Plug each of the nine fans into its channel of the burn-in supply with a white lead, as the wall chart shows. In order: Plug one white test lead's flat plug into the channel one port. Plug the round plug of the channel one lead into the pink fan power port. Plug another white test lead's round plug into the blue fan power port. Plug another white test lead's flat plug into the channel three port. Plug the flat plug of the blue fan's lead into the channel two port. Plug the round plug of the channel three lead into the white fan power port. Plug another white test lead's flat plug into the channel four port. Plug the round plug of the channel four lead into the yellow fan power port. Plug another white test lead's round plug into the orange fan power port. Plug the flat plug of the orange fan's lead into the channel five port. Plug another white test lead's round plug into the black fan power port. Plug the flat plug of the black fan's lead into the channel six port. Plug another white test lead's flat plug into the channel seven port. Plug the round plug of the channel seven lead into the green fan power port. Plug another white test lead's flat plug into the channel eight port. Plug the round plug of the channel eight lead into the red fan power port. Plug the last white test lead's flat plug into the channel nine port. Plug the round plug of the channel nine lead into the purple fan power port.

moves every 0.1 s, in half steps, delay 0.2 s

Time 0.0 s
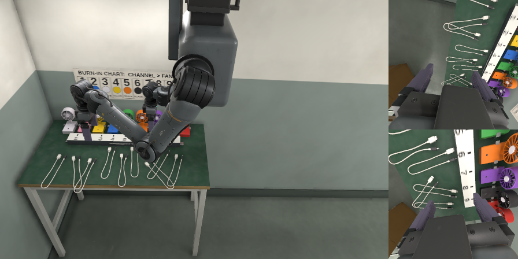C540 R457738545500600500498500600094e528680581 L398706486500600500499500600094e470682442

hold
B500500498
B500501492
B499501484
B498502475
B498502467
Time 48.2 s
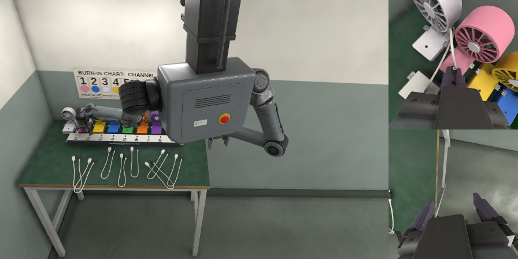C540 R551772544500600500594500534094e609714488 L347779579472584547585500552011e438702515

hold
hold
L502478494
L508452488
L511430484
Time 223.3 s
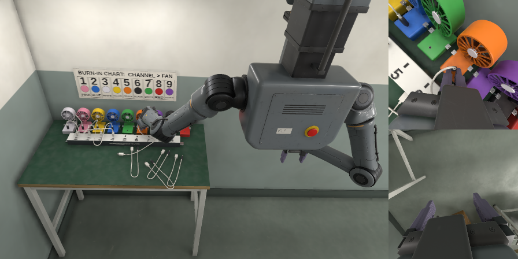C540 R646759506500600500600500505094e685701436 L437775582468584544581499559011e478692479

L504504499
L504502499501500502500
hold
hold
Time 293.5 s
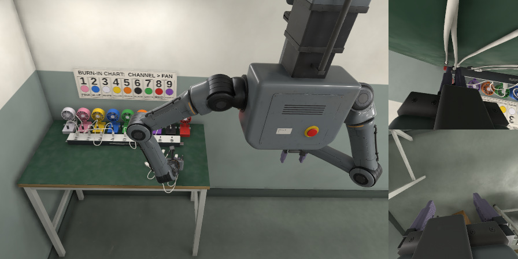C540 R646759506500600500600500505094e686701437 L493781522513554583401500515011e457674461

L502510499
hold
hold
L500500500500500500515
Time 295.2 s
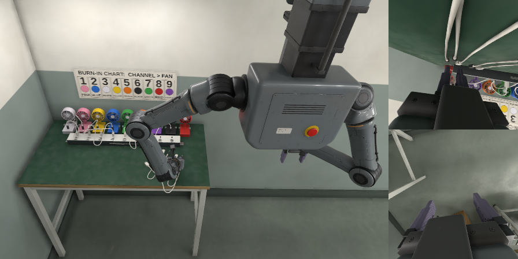C540 R646759506500600500600500505094e685701436 L494777522512555583401500514018e456673461

L444486497500472500500
L435488495500470500500
L432492492501470502500
L432496492501470502500
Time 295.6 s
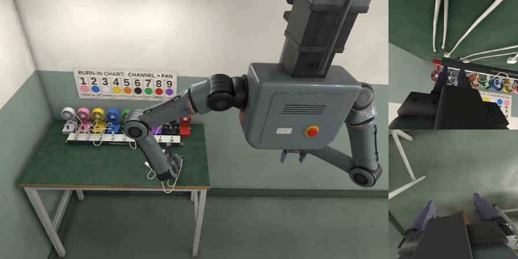C540 R646759506500600500600500505094e685701436 L484773522495555583400500494028e454669459

L438500492500470500500
L442502493500470500500
L445508494500470500500
L447514493500470500500
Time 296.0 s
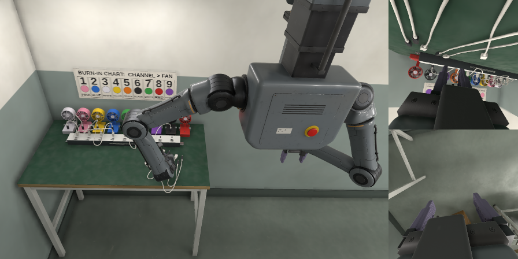C540 R646759506500600500600500505094e685701436 L469772520476555580404500472028e453668457

L446516491501470502500e506514506
L446518491501472502500e507512508
L458518496500476500500
L471514495500482500500
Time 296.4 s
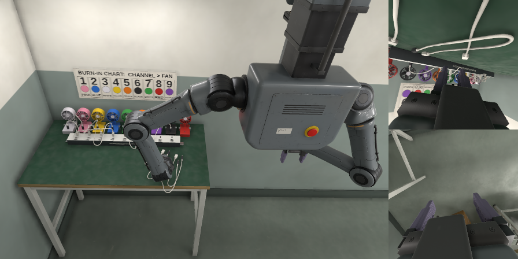C540 R646759506500600500600500505094e685701437 L457775518458554573413500450028e454670457

L485510495
L495504498
hold
L501498502
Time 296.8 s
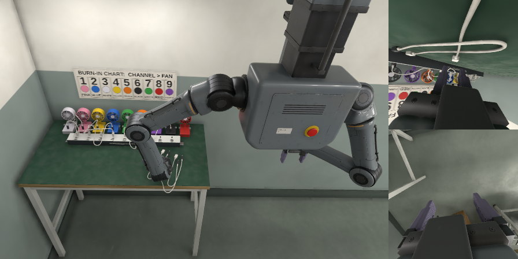C540 R646759506500600500600500505094e685701436 L451778517451554568419500442028e456672458

L501500502
L500508500500498500500
L500514500
L501518502497498499500
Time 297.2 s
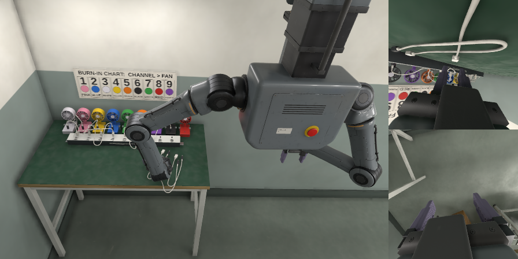C540 R646759506500600500600500505094e685701436 L451778517451554568419500442028e456672458

L499518503498496501500
L499518503500496500500
L502520499
L500512500
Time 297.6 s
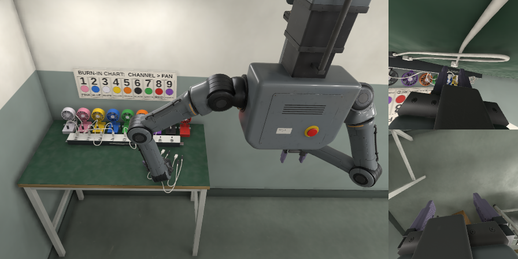C540 R646759506500600500600500505094e685701436 L451782518449554567420499440028e458675458

hold
hold
hold
L500500500500498500472
hold
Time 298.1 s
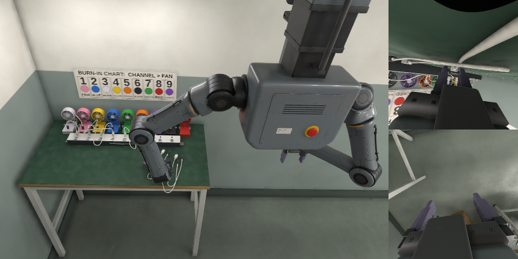C540 R646759506500600500600500505094e685701436 L451784518449555566421500439028e459677458

L500500500500500500500
hold
hold
hold
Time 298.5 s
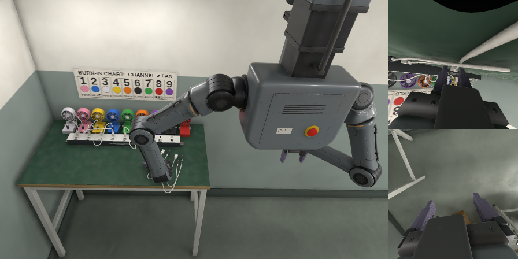C540 R646759506500600500600500505094e685701436 L451784518448555566421500439021e459677458

hold
hold
L503484501500504500500
L507470502500508500500
L510468503500516500500
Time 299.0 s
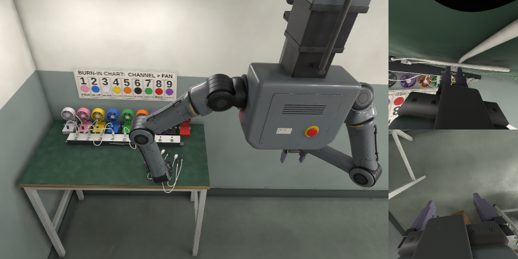C540 R646759506500600500600500505094e685701436 L451784518449555566421500439015e459677458

L512472504502524499500
L517478505502528499500
L519486506500530500500
L522490507500530500500
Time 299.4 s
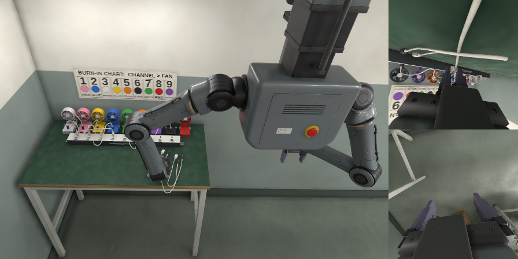C540 R646759506500600500600500505094e685701436 L454777519459555573413500451015e455671458

L522490507500530500500
L521494505500530500500
L522498507500530500500
L520500508500530500500
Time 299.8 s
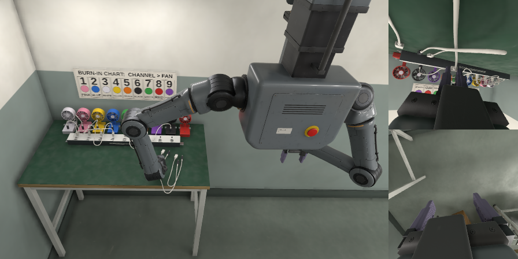C540 R646759506500600500600500505094e685701436 L459775520476555580404500472015e453667457

L519502506500532500500
L521504505500532500500
L522506507500530500500
L520510508500530500500
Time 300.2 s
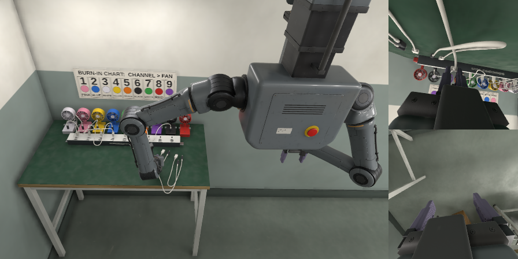C540 R646759506500600500600500505094e685701436 L463775521494555584400499493015e452665457

L520512508499528498500
L517510505499524498500
L510508505500516500500
L505504502500508500500
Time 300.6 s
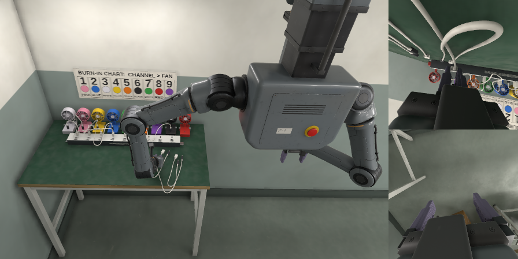C540 R646759506500600500600500505094e685701436 L467777523513555583401500516015e452665459

hold
hold
L500506500500504500500
L503514501501506502500
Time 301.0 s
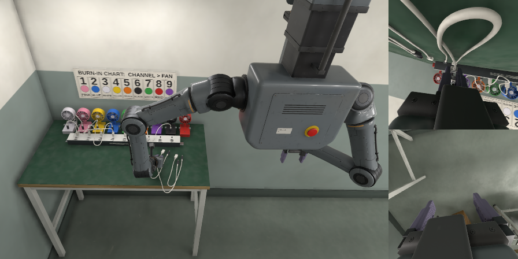C540 R646759506500600500600500505094e685701436 L469778523520555581403500523015e452666460

L505516502501506502500
L506516500500504500500e510516511
L504516499
L503514501
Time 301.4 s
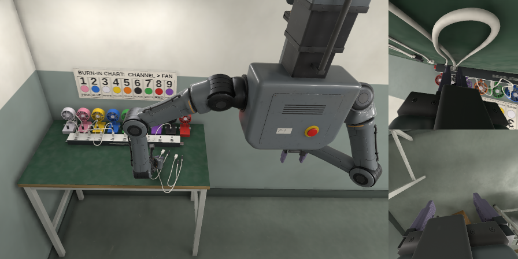C540 R646759506500600500600500505094e685701436 L470781524523554581404499527015e454668460

hold
L500502500
hold
hold
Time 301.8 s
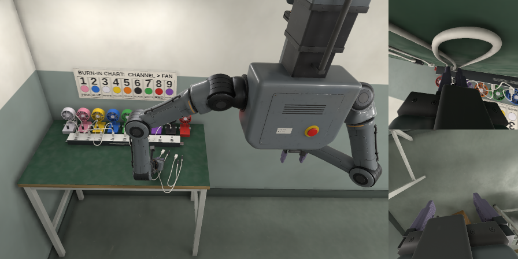C540 R646759506500600500600500505094e685701436 L470783524523554581404500528015e455671462

L500500500500500500514
L500500500500500500506
hold
hold
hold
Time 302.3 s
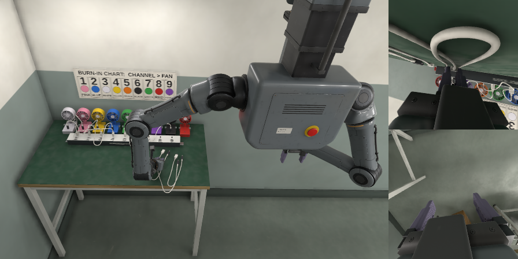C540 R646759506500600500600500505094e685701436 L470783524523554581404499528022e455671462

hold
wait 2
L501488502
L501476504
L498472507500502500500
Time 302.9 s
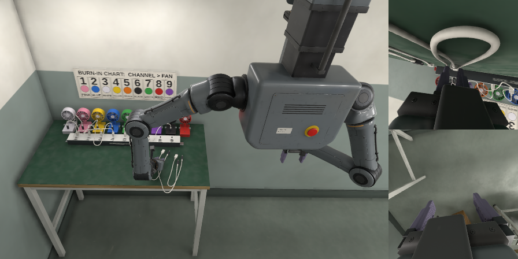C540 R646759506500600500600500505094e685701436 L470783524523554581404500528021e455671462

L501474515500502500505
L504482530500502500500
L505490545500504500500
L505494551500504500500
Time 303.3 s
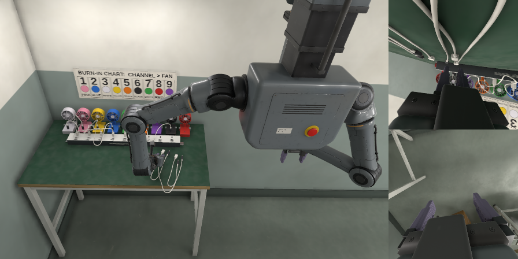C540 R646759506500600500600500505094e685701436 L470777526523555580404499528021e452666462

L505498551500504500500
L507504549499504498500
L507508544499504498500
L506510534
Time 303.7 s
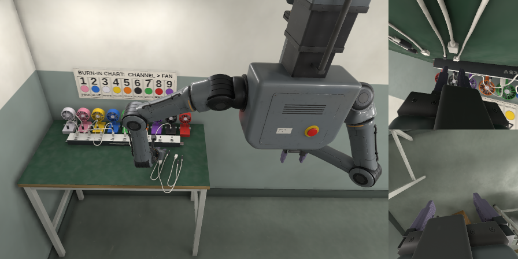C540 R646759506500600500600500505094e685701436 L471776538526554580405500531026e452665465

L502510525500502500500
L500506513
hold
hold
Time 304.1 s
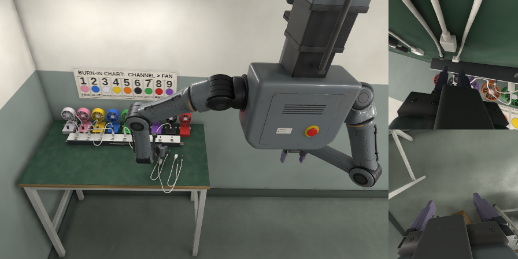C540 R646759506500600500600500505094e685701436 L473778545528554579406500533026e455668469

hold
L500512500
L499522498
L501526497
L499524498
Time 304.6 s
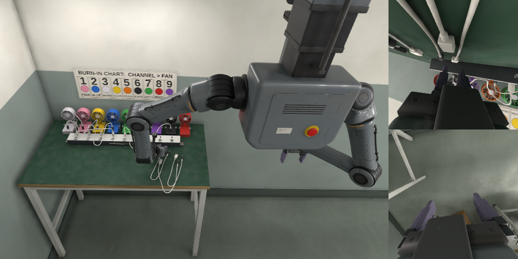C540 R646759506500600500600500505094e685701436 L472779545528554579406500533026e455669469

L499514498
hold
hold
hold
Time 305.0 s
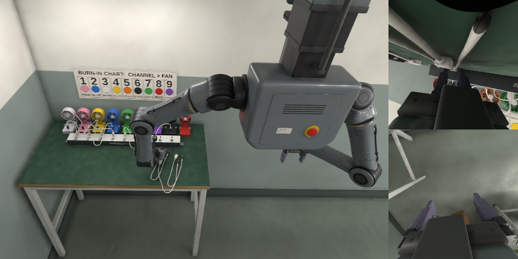C540 R646759506500600500600500505094e685701436 L472784544528554579406500533026e458674469

L500500500501500502474
hold
hold
hold
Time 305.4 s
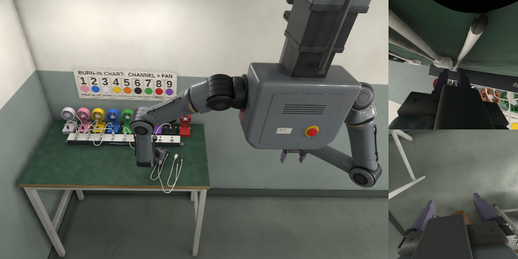C540 R646759506500600500600500505094e685701436 L472784544528554579406500533026e458674469

hold
hold
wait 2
L500482500494502502500
L498462501491506503500
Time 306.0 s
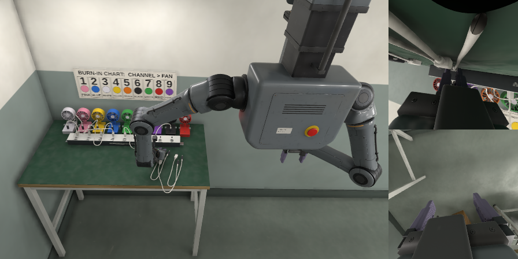C540 R646759506500600500600500505094e685701436 L472784544528554579406499533015e458674469

L492452501484506508500
L492452503474504509500
L492458507470504511500
L490464514470504511500
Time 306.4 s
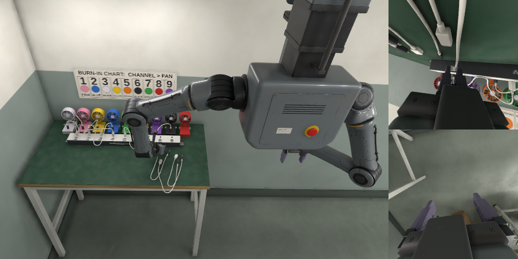C540 R646759506500600500600500505094e685701436 L471776544527563573407499536015e452663469

L490470519470504513500
L490474519469502513500
L489480517469502513500
L487486517471506514500
